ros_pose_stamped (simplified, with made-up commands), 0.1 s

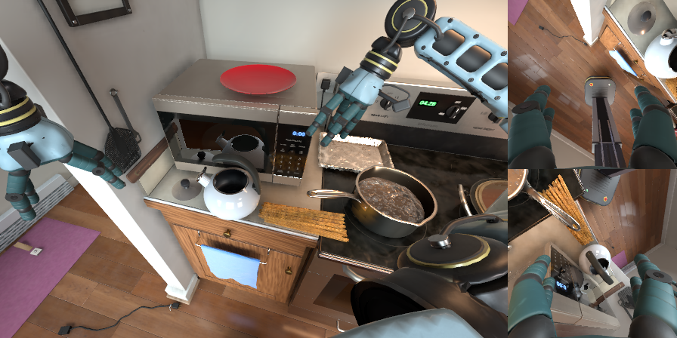R 381 -386 312, 9 41 -91, -31 88 37, 112, tips 19 -66 131, 19 66 131, -19 66 131, -19 -66 131. L 485 110 297, 0 0 -100, 0 -100 0, 112, tips 19 66 131, 19 -66 131, -19 -66 131, -19 66 131. Camera 124 -43 579, 62 -36 -70, -50 -87 0
right_pose: {position: {x: 0.3813, y: -0.3858, z: 0.3118}, orientation: {x: -0.144, y: 0.966, z: 0.202, w: 0.079}}
right_gripper: {position: 0.1117}
right_thumb: {thumb_x: 0.0186, thumb_y: -0.0659, thumb_z: 0.1312}
right_index: {index_x: 0.0186, index_y: 0.0657, index_z: 0.1312}
right_middle: {middle_x: -0.0186, middle_y: 0.0657, middle_z: 0.1312}
right_ring: {ring_x: -0.0186, ring_y: -0.0657, ring_z: 0.1312}
left_pose: {position: {x: 0.4847, y: 0.1101, z: 0.2973}, orientation: {x: -1.000, y: 0.000, z: 0.002, w: 0.000}}
left_gripper: {position: 0.1117}
left_thumb: {thumb_x: 0.0186, thumb_y: 0.0661, thumb_z: 0.1310}
left_index: {index_x: 0.0186, index_y: -0.0661, index_z: 0.1311}
left_middle: {middle_x: -0.0186, middle_y: -0.0661, middle_z: 0.1311}
left_ring: {ring_x: -0.0186, ring_y: 0.0661, ring_z: 0.1310}

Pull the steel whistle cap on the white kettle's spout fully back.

right_pose: {position: {x: 0.3821, y: -0.3179, z: 0.3025}, orientation: {x: -0.307, y: 0.915, z: 0.242, w: 0.095}}
left_pose: {position: {x: 0.4847, y: 0.1106, z: 0.2971}, orientation: {x: -1.000, y: 0.000, z: 0.001, w: 0.000}}
